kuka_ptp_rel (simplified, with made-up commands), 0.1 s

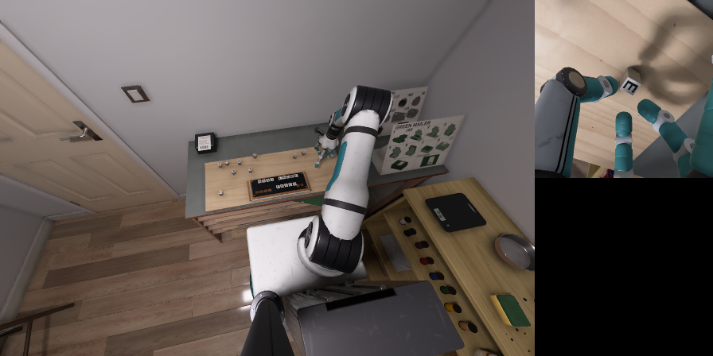R joints 27 59 82 0 39 86, 603 -276 892, 0 1 -100, -40 -92 0, 29, tips 0 -23 146, 113 -37 129, 14 18 147, -13 18 147, -112 -36 130. Torso joints 818. Base. Head -10 60. Camera 9 173 1748, 49 -9 -87, -17 -98 0

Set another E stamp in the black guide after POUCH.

PTP_REL {A1 -0.04, A2 0.38, A3 -0.10, A4 0.00, A5 -0.28, A6 0.03}
GRIP(28.7)
